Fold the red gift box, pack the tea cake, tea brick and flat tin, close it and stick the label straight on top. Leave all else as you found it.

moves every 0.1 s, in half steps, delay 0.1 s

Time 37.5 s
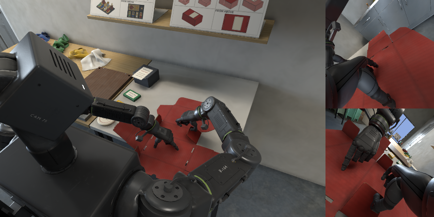C543 R510693419491600504410490543026t513513590i513567592m505537563r492534556l482533550e541637338 L488699398500600500402500519063t513512603i513410603m505464562r492466556l482467550e395633409

R480542510
Lt499491502i501499500
hold
hold
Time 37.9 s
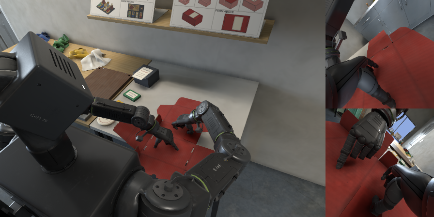C543 R507698420491600504410490543030t513509591i513567592m505537563r492534556l482533550e538638340 L488699398500600500402500519062t513512603i513410604m505464562r492466556l482467550e395633409

Lt499491502i501499500
Rt501500500 Lt499492502
R500506500t501501500 Lt499493502
R514484493 Lt499493501
R529456485
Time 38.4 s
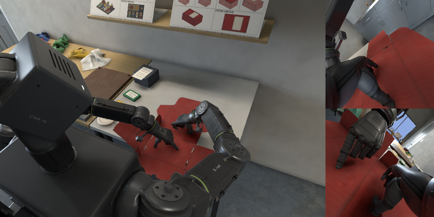C543 R507698420492600504410491543029t513510591i513567592m505537563r492534556l482533550e538638340 L488699398501600500402500519063t513513602i513411604m505464562r492466556l482467550e395633409

R543430478 Lt499493501i501499500
R552416473 Lt498494501
R557416471t500501500e554458463 Li500501500
R562420465499500502500
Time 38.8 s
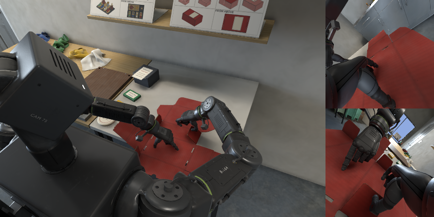C543 R514687417492600505410490543029t514511591i513567592m505537563r492534556l482533550e546634335 L488699398500600500402500519063t513512602i513410603m505464562r492466556l482467550e395633409

R564438442502500505500 Lt498494501
R562460412504500511500
R546486387505502513500 Li500502501
R525508373506502516500
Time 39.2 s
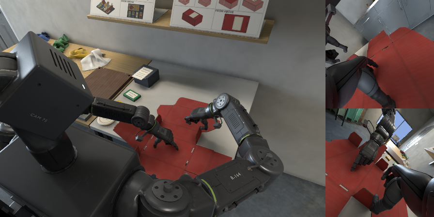C543 R524679406488599507411486544028t513511591i513567592m505537563r492534556l482533550e556631322 L488699398500600500402500519063t513512602i513410603m505464562r492466556l482467550e395633409

R502524367506502516500e543510363
R487532366508502517500e533506366 Li501503500
R478538366508500517500
R475540367507502519500 Li501503501
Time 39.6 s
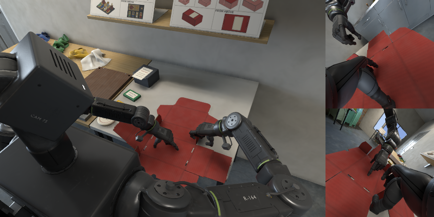C543 R523683386481597512413477544028t513511591i513567592m505537563r492534556l482533550e562632301 L488699398500600500402500519064t513513602i513410603m505464562r492466556l482467550e395633409

R473542367505502518500 Lt498493501i501505502
R474546369505502518500 Li501507503
R477566388506500516500 Li501509503
R475586416506500516500 Li501511503
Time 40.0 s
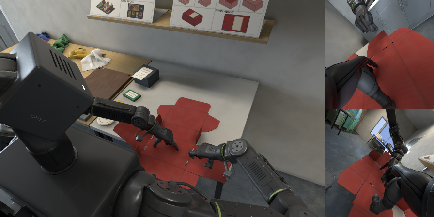C543 R520690366472595515416468544028t513511591i513567592m505537563r492534556l482533550e563632283 L488699398500600500402500519063t512513602i513410603m505464562r492466556l482467550e395633409

R459586459506500511500 Li501512503
R444568498e483540514 Li501513504
R449524516498500499500 Lt498492502i501514504
R461482517496500494500
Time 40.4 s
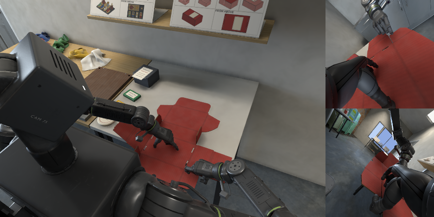C543 R514700361468593518418463543028t513511591i513567592m505537563r492534556l482533550e560636280 L488699398501600500402501519064t512514601i512411604m505464562r492466556l482467550e395633409

R468450516494500489500t499500500
R462436520491500485500t498502499
R448436527490500482500t498504499 Lt500490503
R436446534489500482500 Li502511503
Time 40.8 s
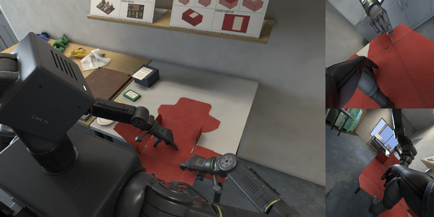C543 R510694363474595515416470544032t514508591i513567592m505537563r492534556l482533550e562634283 L489699398502600500402502519064t509515601i512413604m505464562r492466556l482467550e395633409

R423464542488500479500t497506499 Lt503490503i503511502
R417484546490500480500 Lt504489503i503510502
R413510546492500483500t495507498 Lt505489503i504509502
R418524544494500489500t496504499 Lt506490503
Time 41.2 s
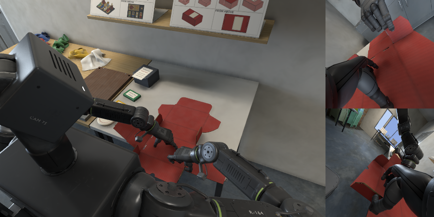C543 R497689369486599508412484546027t513513590i513567592m505537563r492534556l482533550e562634295 L488699398502600500402502519063t510514602i513412604m505464562r492466556l482467550e395633409

R429534534 L495526497i503512503
R439546527t499500500
R452556522 Lt505492502
R465558519t500499500 Li502512503
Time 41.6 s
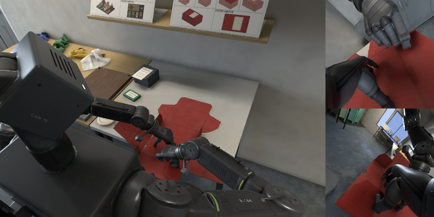C543 R488695374488599506412487546025t511514590i513567592m505537563r492534556l482533550e557640304 L488699398502600500402502519063t511514602i514412604m505464562r492466556l482467550e395633409

R479544512t501499500e483522518 Lt505493502
Rt501498500e492510512 Li501512503
R497512503 Lt506493502
Rt501498501
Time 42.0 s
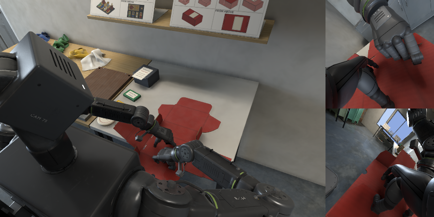C543 R485699375489599507412487546027t512513590i513567592m505537563r492534556l482533550e555643307 L488699398502600500402502519063t510514602i513413604m505464562r492466556l482467550e395633409

Li502512503
Lt507493502
Rt501498500 Lt508493502
R501506498
R511484494
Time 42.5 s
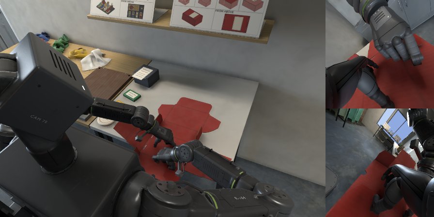C543 R485699375489599507412487546028t512512590i513567592m505537563r492534556l482533550e555643307 L488699398502600500402502519063t510514602i513413604m505464562r492466556l482467550e395633409

R528456487t501498500 Lt509493502
R544430481
R554414474
R560410470 Lt509493502
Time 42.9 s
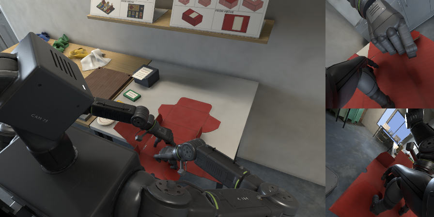C543 R488695374489599507412487546029t513510591i513567592m505537563r492534556l482533550e558640304 L488699398502600500402502520063t511514602i513413604m505464562r492466556l482467550e395633409

R563416468499502502500t500501500
R537436462503512503500
R500460458506528507500
R465482455509540509500 Lt509493501
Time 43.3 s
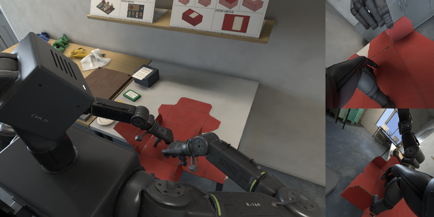C543 R497681368488599508414486549028t513511591i513567592m505537563r492534556l482533550e564630293 L488699398502600500402502520063t511514602i513413604m505464562r492466556l482467550e395633409

R444494454512546512500
R437506460514548513500 Lt510493501
R435520468516548514500 Lt511494502
R441538480516550514500 Lt510494502
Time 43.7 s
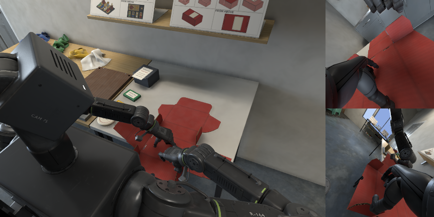C543 R489681362486598517428479567028t513511591i513567592m505537563r492534556l482533550e562635285 L488699398502600500402502520063t511514601i513413604m505464562r492466556l482467550e395633409

R447550491516552514500 Lt509493502
R453560498516552514500 Lt507493502
R456566500516552514500 Lt506492502i501511502
R468578503513546510500 Lt505493502
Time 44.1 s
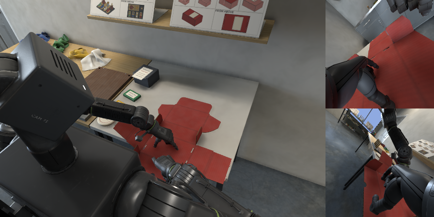C543 R481688361484595528450468581028t513511591i513567592m505537563r492534556l482533550e551650276 L489699398503600500402503520063t511514601i513413605m505464562r492466556l482467550e394633409

R482590510508538506500 Lt503492502
R504582530504530502500 Lt505493502
R522560552501526498500 Lt504493502
R530512555501514498500 Lt502493502
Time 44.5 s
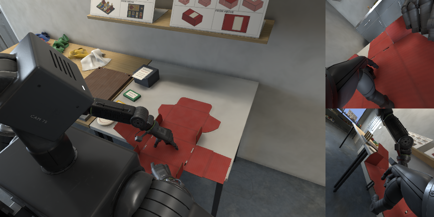C543 R479700363487593535469463587028t513511591i513567592m505537563r492534556l482533550e539661271 L488699398503600500402503519063t510514600i512413604m505464562r492466556l482467550e394633409

R526462543499502497500 Lt506493503
R529428533496494498500 Lt505493503
R536414532493494497500t499500500 Lt507493503
R548420540488496497500t497501499 Lt506493502i503512503
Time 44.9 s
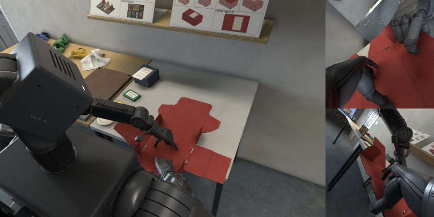C543 R483695370488593534471464588030t516510591i513567592m505537563r492534556l482533550e543659277 L488699398503600500402503519063t510514601i512413604m505464562r492466556l482467550e394633409

R557434548485498495500t497502499 Lt505493502
R562452553485498495500t496502499e551450565 Lt502493502
R560468552485498495500t495502499 Lt506493502
R546480539t494502499 Lt504493502
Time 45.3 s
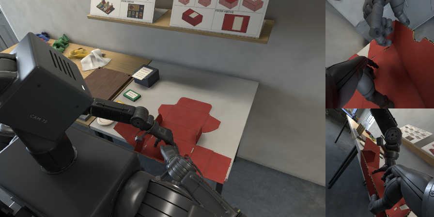C543 R490686377490596528469470590029t516510591i513567592m505537563r492534556l482533550e550652287 L488699398503600500402503519063t510514600i513413604m505464562r492466556l482467550e394633409

Rt494502498 Lt504493503
Rt494502498 Lt505493502
hold
hold
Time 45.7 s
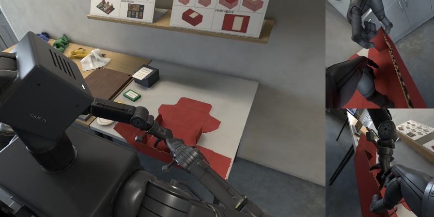C543 R495684380491597525469474591027t512512590i513567592m505537563r492534556l482533550e552650289 L488699398503600500402503519063t511514600i513413604m505464562r492466556l482467550e394633409

hold
R504500502 Lt504493502
Rt498500499 Lt505494502
R497494488t499500500
R487484470t499499500 Lt502493502
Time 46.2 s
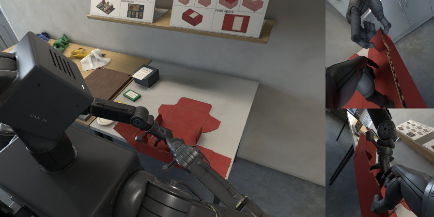C543 R495684380491597524469474591027t511512590i513567592m505537563r492534556l482533550e552650289 L488699398503600500402503519063t511513600i513412604m505464562r492466556l482467550e394633409

R479470455 Lt505493503
R477460450498500499500t500499500i500501500
R497458448494506508500t500494504i499507505 Lt504493502
R528466449487514518500t501489510i499512511 Lt502493502
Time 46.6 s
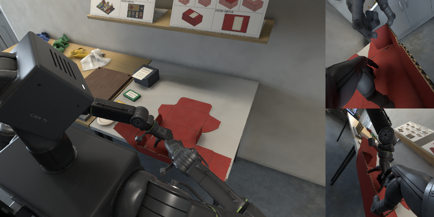C543 R492680374491597525469474591029t511511590i513568592m505537563r492534556l482533550e553648285 L489699398503600500402503519063t511514601i513413604m505464562r492466556l482467550e394633409

R555476448480520528500t501487513i500513513 Lt506493502
R569482450477524536500
R577484461476526537500t502495505i501503503 Lt505493503
R580486475475526539500t500499501 Lt502492503
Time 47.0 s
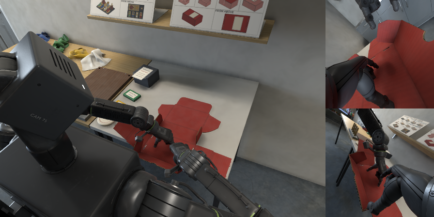C543 R498676367482597518479479595050t512498603i512584605m505537563r492534556l482533550e558640278 L489699398504600500402503519063t511514600i513413604m505464562r492466556l482467550e394633409

R574488506475528539500t500499501 Lt506493503
R563490540477528540500
R552492568477528540500t500499500 Lt505493503
R543494584477528540500 Lt505493502
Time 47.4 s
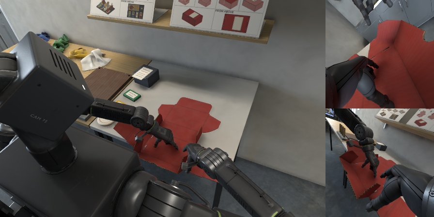C543 R510674367462592508499490600052t512495605i513583606m505537563r492534556l482533550e562631275 L489699398503600500402503519063t511514601i513413604m505464562r492466556l482467550e394633409

R540494591475528539500 Lt501492502
R537496592476528537500 Lt505493502
R539494593476528537500 Lt504493503
R538494595478528538500 Lt506493503
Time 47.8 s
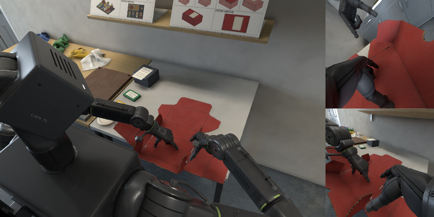C543 R515673380444583504514505599052t513495605i513583606m505537563r492534556l482533550e561637286 L489699398504600500402504519063t511514600i513413604m505464562r492466556l482467550e394633409

R538494595478528538500e488522583
R538496595478528538500 Lt505493502
R540496595476528537500
R540496595476528537500 Lt505493502
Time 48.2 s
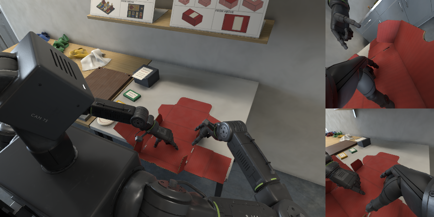C543 R521672395429570503525522594052t513495605i513583606m505537563r492534556l482533550e558640299 L489699398504600500402504519063t511514600i513413604m505464562r492466556l482467550e394633409

R541504592476528537500
R542516585476530537500 Lt504493503
R536538570476530537500 Lt503492503
R526562549476530537500 Lt505493503
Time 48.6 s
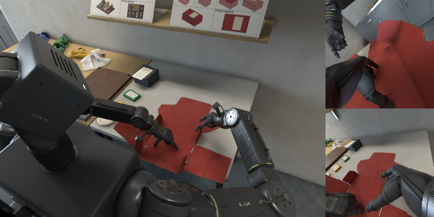C543 R527672409416554506532540586052t513495605i513583606m505537563r492534556l482533550e554642312 L489699398504600500402504519063t511514600i513413604m505464562r492466556l482467550e394633409

R510578531476528537500 Lt504493503
R494586522476528537500 Lt504493502
R489572515482524529500 Lt502492502
R490546508 Lt505493502
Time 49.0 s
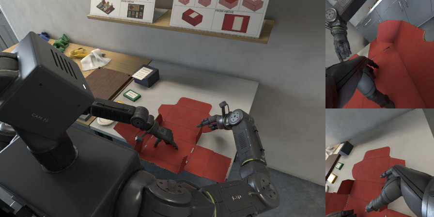C543 R528682415408537512533557575052t513495605i513583606m505537563r492534556l482533550e548647318 L489699398503600500402503519063t511514601i513413604m505464562r492466556l482467550e394633409

Lt504493503
Lt504493503
Lt506493503
Lt505493502
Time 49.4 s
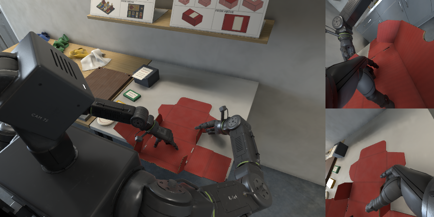C543 R527686416407533516534561571052t513495605i513583606m505537563r492534556l482533550e547649318 L489699398503600500402503519063t511514601i513413604m505464562r492466556l482467550e394633409

Lt504493502
Lt506493502
R500502500 Lt504493502
R502502501 Lt502492503
Lt505493503
Lt505493503
hold
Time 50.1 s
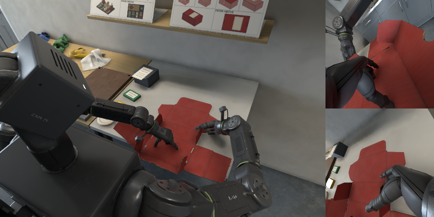C543 R527686416407533516534561571052t513495605i513583606m505537563r492534556l482533550e547649318 L489699398504600500402503519063t511514601i513413604m505464562r492466556l482467550e394633409

Lt505493502
Lt504493502i501512503
Lt501492502
Lt504493503
Lt504493502
Lt504493503
Lt505493502
Li502511502
Lt504493502
Lt502492503
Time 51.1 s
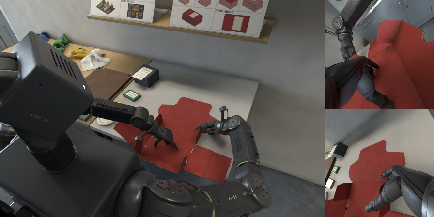C543 R527686416407533516534561571052t513495605i513583606m505537563r492534556l482533550e547649318 L488699398503600500402503519063t511514600i513413604m505464562r492466556l482467550e394633409

Lt505493503i502512503
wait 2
Lt505493502
hold
Lt501492502
Lt504493503
hold
Lt504493503
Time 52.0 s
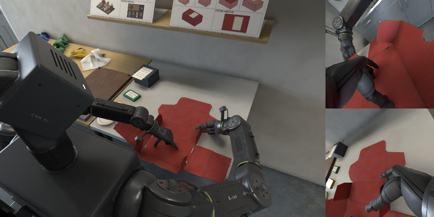C543 R527686416407533516534561571052t513495605i513583606m505537563r492534556l482533550e547649318 L489699398503600500402503519063t511514601i513413604m505464562r492466556l482467550e394633409

Lt502492502
Lt505493502
hold
Lt504493503i503512503
Lt505493503
Lt502492503
Lt505493502
R497506497
R491522485500504500500 Lt504493502
R485532475500506500500
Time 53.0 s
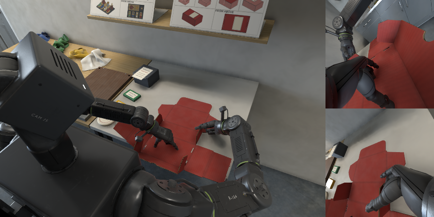C543 R527687416407533516534561571052t513495605i513583606m505537563r492534556l482533550e547649317 L489699398503600500402503519063t511514600i513413604m505464562r492466556l482467550e394633409

R480522471502506501500 Lt502492503
R479502468505506503500 Lt505493503i502512503
R480476467515506505500
R478462461522506504500e517506429 Lt504493502
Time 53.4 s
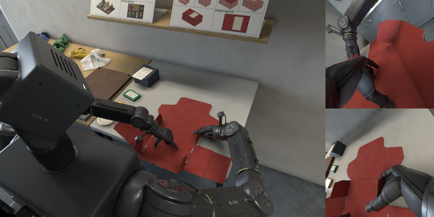C543 R524689411408533520537560571053t513495605i514585605m505537563r492534556l482533550e548651310 L489699398503600500402503519063t511514601i513413605m505464562r492466556l482467550e394633409

R473458453528506506500i499496500e515506419 Lt501492502
R470458445530506507500i498494501 Lt505493502i501511502
R468464441531506510500i497492501 Lt505493503
R465472438529506509500i497493500 Lt504493502
